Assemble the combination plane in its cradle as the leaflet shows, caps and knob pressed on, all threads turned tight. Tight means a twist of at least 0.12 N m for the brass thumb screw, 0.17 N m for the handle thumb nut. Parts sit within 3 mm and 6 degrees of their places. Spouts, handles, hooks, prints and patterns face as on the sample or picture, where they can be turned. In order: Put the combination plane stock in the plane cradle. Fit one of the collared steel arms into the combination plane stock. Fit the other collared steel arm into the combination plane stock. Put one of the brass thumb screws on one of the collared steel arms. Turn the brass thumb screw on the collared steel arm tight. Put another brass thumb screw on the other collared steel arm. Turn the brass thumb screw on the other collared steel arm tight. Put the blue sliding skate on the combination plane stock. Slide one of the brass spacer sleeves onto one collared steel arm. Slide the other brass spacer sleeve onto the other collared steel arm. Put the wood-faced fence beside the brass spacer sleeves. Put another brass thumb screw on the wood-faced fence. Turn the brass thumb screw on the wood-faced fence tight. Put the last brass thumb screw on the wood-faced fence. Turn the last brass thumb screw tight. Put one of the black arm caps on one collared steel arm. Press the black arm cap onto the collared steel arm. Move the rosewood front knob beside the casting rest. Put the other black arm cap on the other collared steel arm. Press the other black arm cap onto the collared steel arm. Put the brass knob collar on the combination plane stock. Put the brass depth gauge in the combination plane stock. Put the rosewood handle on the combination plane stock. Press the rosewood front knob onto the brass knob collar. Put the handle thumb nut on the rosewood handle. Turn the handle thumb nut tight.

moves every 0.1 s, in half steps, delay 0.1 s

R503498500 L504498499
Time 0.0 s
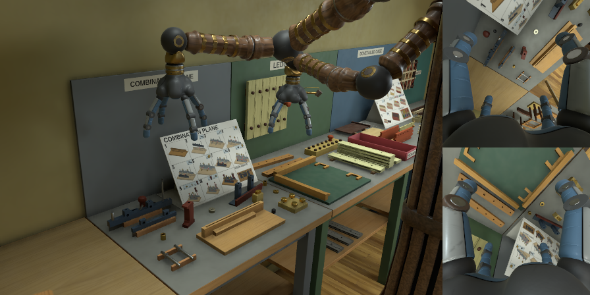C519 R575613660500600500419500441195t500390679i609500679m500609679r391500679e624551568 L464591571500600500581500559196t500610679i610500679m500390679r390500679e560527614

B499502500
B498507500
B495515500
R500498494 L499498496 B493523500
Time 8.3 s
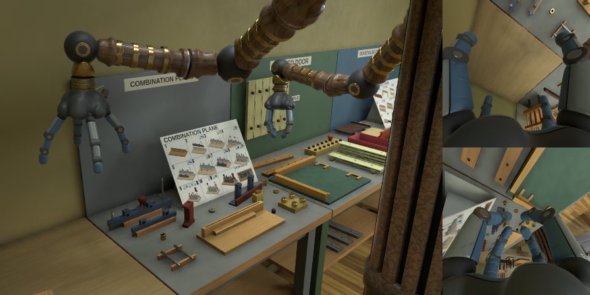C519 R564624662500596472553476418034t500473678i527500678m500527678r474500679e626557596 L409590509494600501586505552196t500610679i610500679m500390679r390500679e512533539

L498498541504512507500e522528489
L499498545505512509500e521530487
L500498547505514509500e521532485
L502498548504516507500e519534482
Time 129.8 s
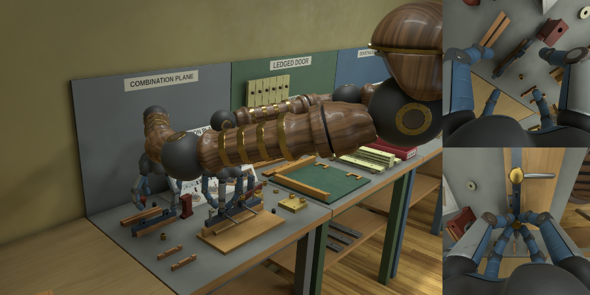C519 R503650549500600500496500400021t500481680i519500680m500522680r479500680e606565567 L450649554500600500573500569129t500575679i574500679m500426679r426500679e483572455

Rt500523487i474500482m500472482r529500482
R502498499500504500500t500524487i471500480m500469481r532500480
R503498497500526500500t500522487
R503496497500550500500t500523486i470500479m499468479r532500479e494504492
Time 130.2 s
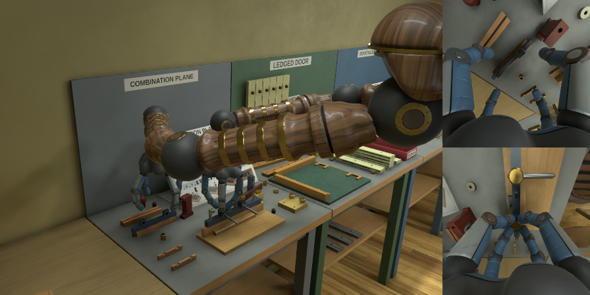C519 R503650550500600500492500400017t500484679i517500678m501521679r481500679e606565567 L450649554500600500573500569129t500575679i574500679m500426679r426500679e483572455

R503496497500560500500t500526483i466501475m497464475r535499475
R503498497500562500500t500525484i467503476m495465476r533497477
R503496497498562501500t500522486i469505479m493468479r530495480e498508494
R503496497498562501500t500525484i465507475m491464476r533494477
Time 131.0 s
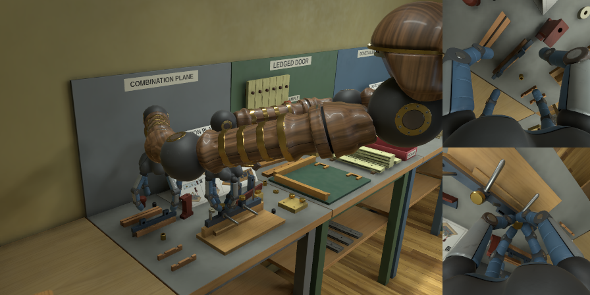C519 R503651549500600500419500442015t500485679i518494678m508519678r484507677e606569566 L450649554500600500573500569129t500575679i574500679m500426679r426500679e483572455

R502496496t501528480i461514469m484461470r536485472
hold
Rt501522486i467508477m490466477r530491479
Rt500508496i489504494m496489494r510496494
Rt500499500i501500500m500501500r499500500
Rt500499500
Rt500499500i501501500m499502500r498500500
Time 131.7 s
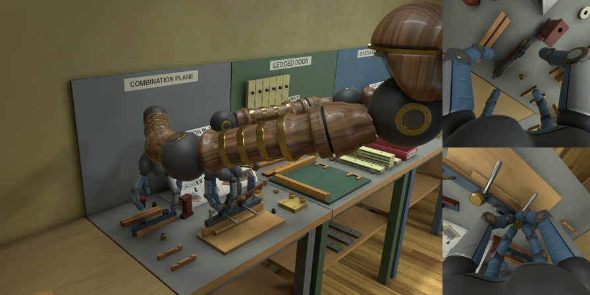C519 R503650549501600500417501444019t500482679i519493679m510520678r483507678e606568566 L450649554500600500573500569129t500575679i574500679m500426679r426500679e483572455

Rt500499499i502501500m499502500
Rt500494499i505502500m498506500r495498500
Rt500490498i509505499m495508500r490495500
Rt500491499i506505500m494505501r491494501
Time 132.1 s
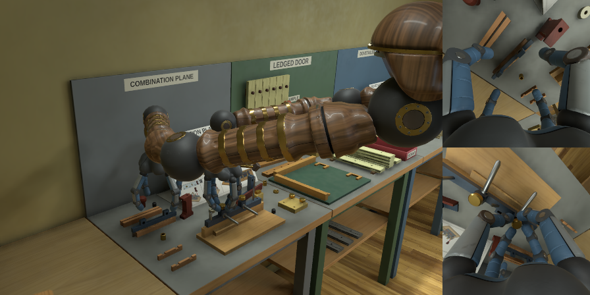C519 R503650549500600500417500444024t500479679i521494679m508523678r480507678e606568566 L450649554500600500573500569129t500575679i574500679m500426679r426500679e483572455

Rt500496500i504504500m494502501r495496501
Ri501502501r499498501
Rm498500500r500499500
Ri500501500m499500500r500499500
Ri500501500
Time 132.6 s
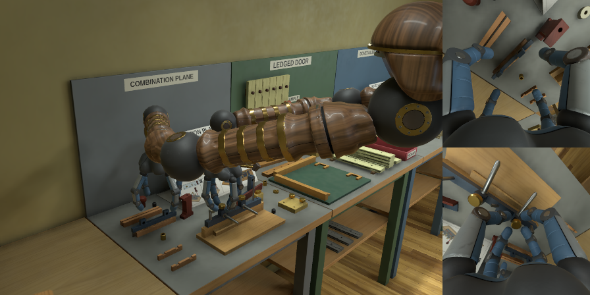C519 R503650549500600500417500444036t500472679i528499679m501528679r473501679e606568566 L450649554500600500573500569129t500575679i574500679m500426679r426500679e483572455

hold
R503494500 L502498499
R503482500 L497506500496500498500
R504468499 L491514502493500495500
R504450499500504500500 L484524503491500492500
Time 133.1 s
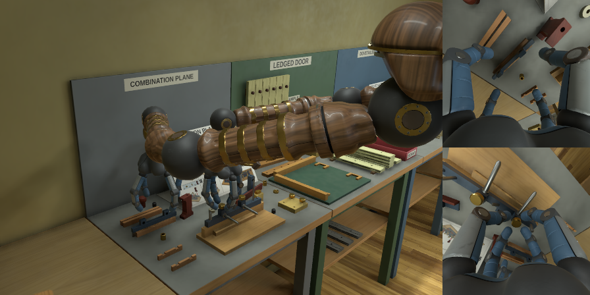C519 R503648549500600500417500444036t500472679i528500679m500528679r473500679e606567567 L449650554502600498573500569129t500575679i574500679m500426679r426500679e484572456

R504436502500508500500 L479532503488502489500
R511436517500512500500 L483538501491502492500
R523446536500514500500e517474523 L492540499495500497500
R538466557500518500500e530482532 L499536498
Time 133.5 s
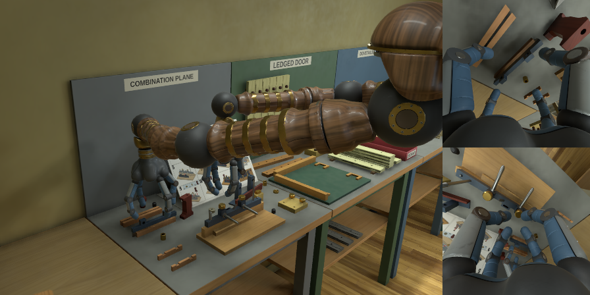C519 R504637551500600500414500449036t500472678i528500679m500528679r473500679e607563569 L445657555509599491573500568129t500575679i574500679m500426679r426500679e490570470

R548482578500520500500e544494536 L502524499
R554494588500520500500e550504537 L503512497
R556498591500520500500e551504535
R555500590499518498500e546504529
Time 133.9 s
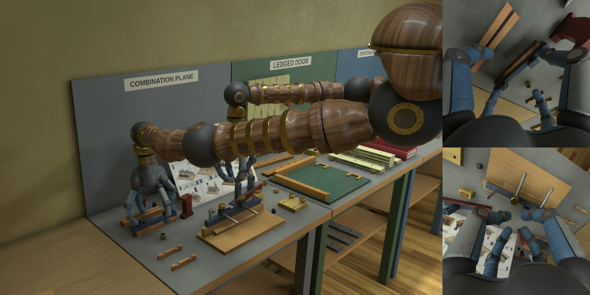C519 R515632569500600501407500464036t500472678i528500679m500528679r473500679e618560579 L444663555509599490573500568129t500575679i574500679m500426679r426500679e493572474

R554498588499518498500e542504525
R554498588500520500500e542500525 L505498496
R555498590500520500500
R554506588500520500500
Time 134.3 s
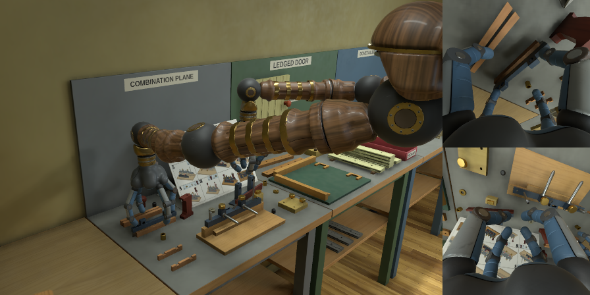C519 R526632589500600500402500478036t500472678i528500679m500528679r473500679e630561586 L444664555509599490573500568129t500575679i574500679m500426679r426500679e493572474

R551518585502522499500
R541540567502522499500
R529566543501522502500e512528498
R515568521501516502500
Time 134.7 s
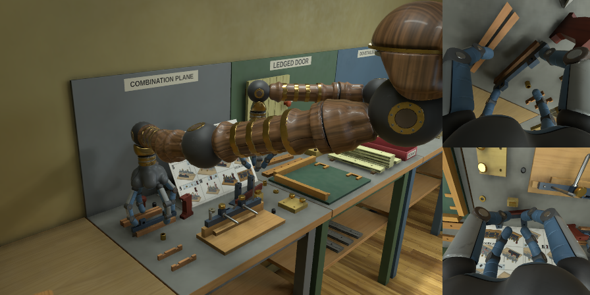C519 R536639606500600499400500495036t500472678i528500679m500528679r473500679e639564589 L444663555509599490573500568129t500575679i574500679m500426679r426500679e493572474

R506548508503510500500
R503526497502506499500
hold
hold
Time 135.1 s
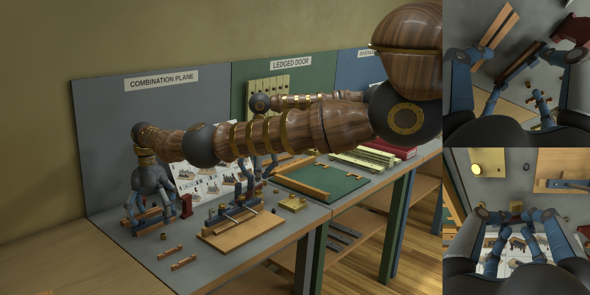C519 R537649608500600500400500502036t500472678i528500679m500528679r473500679e640569588 L444664555509599490573500568129t500575679i574500679m500426679r426500679e493572474

hold
R503498500
hold
hold
L506496498
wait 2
L506498495t500499500i499500500m500501500r501500500
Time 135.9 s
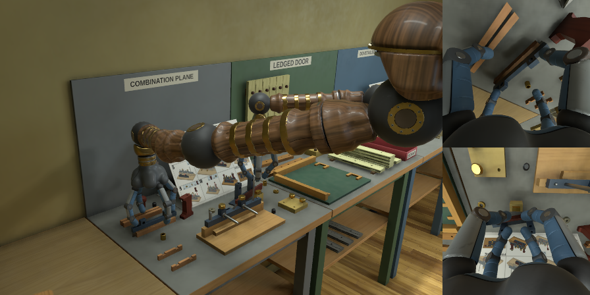C519 R537649608501600500400501502036t500472678i528500679m500528679r473500679e640569588 L444663555509599490573500568129t500575679i574500679m500426679r426500679e493572474

L507500496t500493500i493500500m500507500r507500500
Lt500488500i488500500m500512500r512500500
Lt500488500i488500500m500512500r512500500
Lt500488500i488500500m500512500r512500500
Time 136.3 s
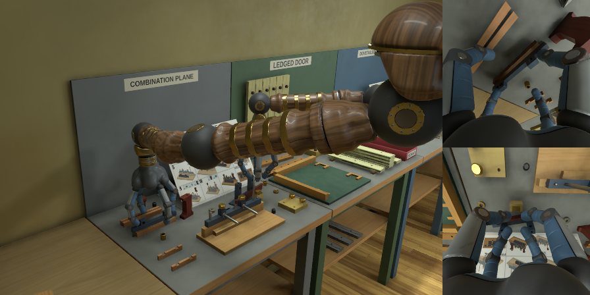C519 R537649608501600500400501502036t500472678i528500679m500528679r473500679e640569588 L445664555509599490573500568117t500568679i569500679m500432679r432500679e493573473

Lt500501500i488500500m500499500r512500500
Lt500493498i492500498m500511498r508500498
L505496496t500478494i475500492m500532492r525500492
L505486496t500464489i461500483m500550483r539500483
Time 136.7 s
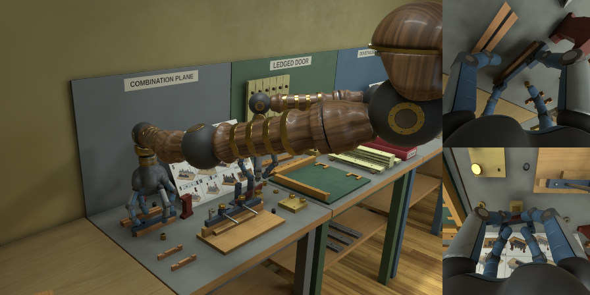C519 R537649608501600500400501502036t500472678i528500679m500528679r473500679e640569588 L445664555509599490573500568114t500566679i555500678m500433679r445500678e493573473

L503472497t500462488i462500483m500554480r538500483
L503452497t500458486i475500488m500558477r525500488
L506432498t500458486i492500498r508500498e488468505
L504410499i501500504r500500504e486458502
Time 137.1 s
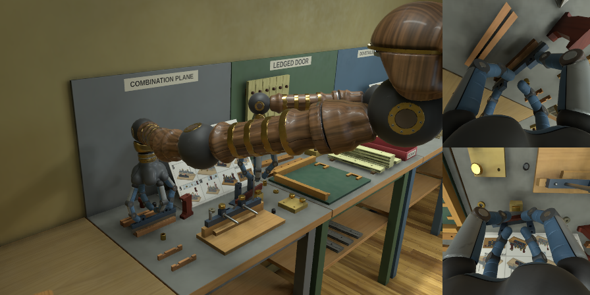C519 R537649608501600500400501502036t500472678i528500679m500528679r473500679e640569588 L445659555509599490573500568110t500564678i515500661m500435679r485500661e491571471

L507394499r497500505e486456499
L525394495t500459486m499556478r498500502e482462491
L545406491t500461487i502500501m499554480r498500500e483472480
L572436486t500463489i503500502m499552482r497500501e485496470
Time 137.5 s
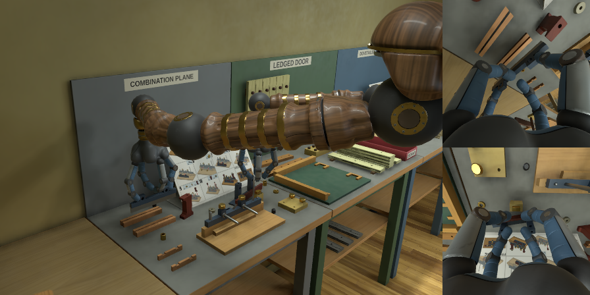C519 R537649608501600500400501502036t500472678i528500679m500528679r473500679e640569588 L447638554508599490573501568110t500563679i515500665m501434679r485500665e485563465

L595466479t500464489i504500502m500551483r496500502e489516465
L607488477r496500502e494526468
L608494479499500496500i501500500r498500500e499528477
L609498480t500462489i499500499m500553481r501500499e501524483
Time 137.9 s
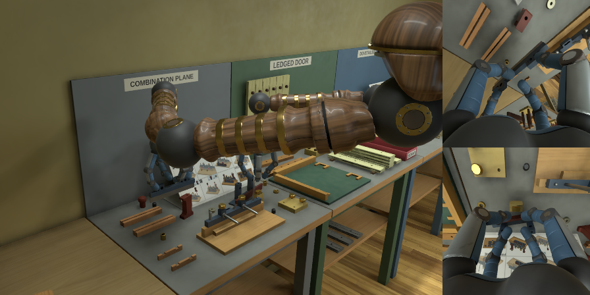C519 R537649608501600500400501502036t500472678i528500679m500528679r473500679e640569588 L465629550507599491573501568110t500563679i519500667m500434679r481500666e481565454

L611500479t500461488i497500498m499555480r504500498e497502487
L611498479i496500498m499556479e496496493
L610498478e502510496
L611498479i501500500m500554480r500500501e507522502
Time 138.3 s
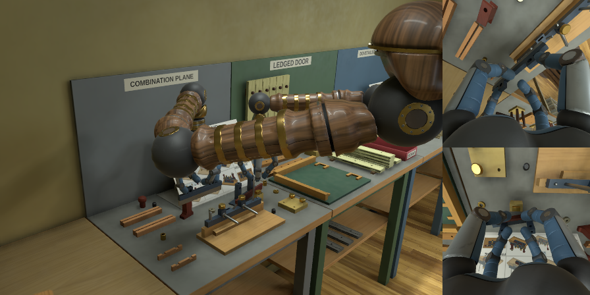C519 R537649608501600500400501502036t500472678i528500679m500528679r473500679e640569588 L488629546508599491573500568110t500563679i517500665m500434679r484500665e480567448

L611498479t500462488i502500501m501553481r498500501e508518509
L611500479t500464489i504500502m501552482r497500502e500490513
L608506479e501488517
L598526482e511516519
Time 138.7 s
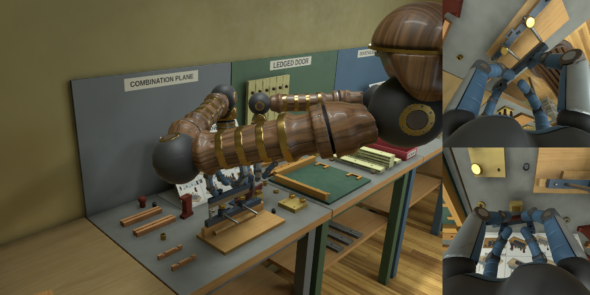C519 R537649608501600500400501502036t500472678i528500679m500528679r473500679e639569588 L509630542508599491573500568110t500563679i517500665m500434679r483500666e480569447

L582552485t500463489i499500500m499552482r500500499e519540516
L552578490499500498500e521550509
L525594495e521550503
L506588500i499500499m500553481r501500500e518544500
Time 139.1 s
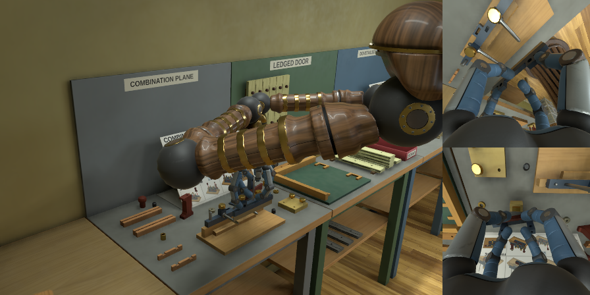C519 R537649608500600500400500502036t500472678i528500679m500528679r473500679e639569588 L529641538509599490573501568110t500563679i518500666m500434679r482500666e483575449

L497570505e521548500
L491540511e517534504
L489512512
L492496509
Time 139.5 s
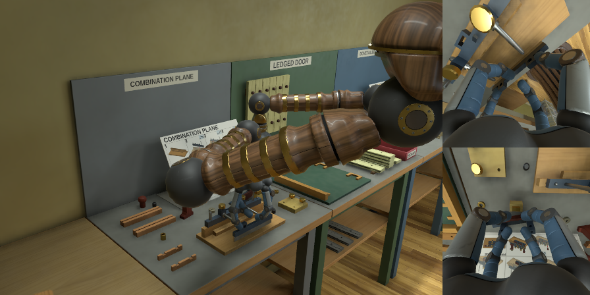C519 R537649608501600500400501502036t500472678i528500679m500528679r473500679e639569588 L528657539510599489573500568110t500563679i517500666m500434679r483500666e487585448

L500496503i501500501r499500501
hold
hold
Lm499552482r499500500
hold
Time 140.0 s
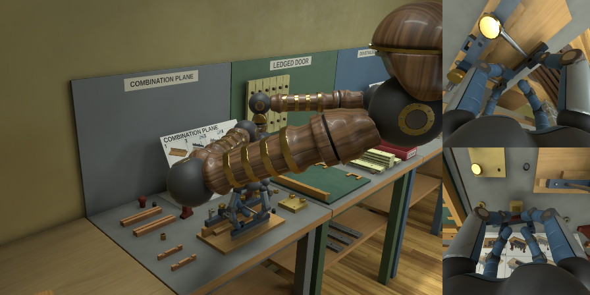C519 R537649608500600500400500502036t500472678i528500679m500528679r473500679e639569588 L527657540509599490573500568110t500563679i518500666m500434679r482500667e487585449

hold
hold
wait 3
L500496500
hold
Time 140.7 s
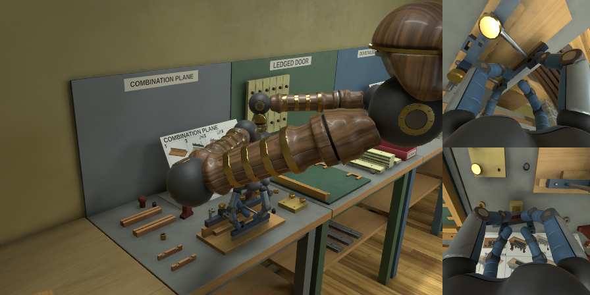C519 R537649608501600500400501502036t500472678i528500679m500528679r473500679e639569588 L527657540509599490573500568110t500563679i518500666m500434679r481500666e487585449

hold
hold
Rt500504500i496500500m500496500r504500500 L500498503
L496496508
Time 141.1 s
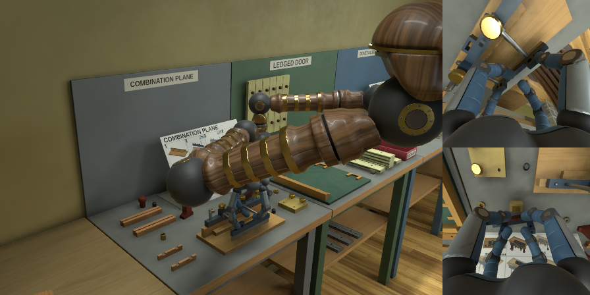C519 R537649608501600500400501502036t500472679i528500679m500528679r473500679e639569588 L527657541509599490573500568110t500563679i518500666m500434679r481500666e487585449

Rt500502499i496500498m500496498r503500498 L493496511
Rt500510495i484500492m500484492r516500492 L493496511
Rt500502499i496500498m500496498r504500498 L489494515
Rt500508497i489500495m500489495r511500495 L483492520
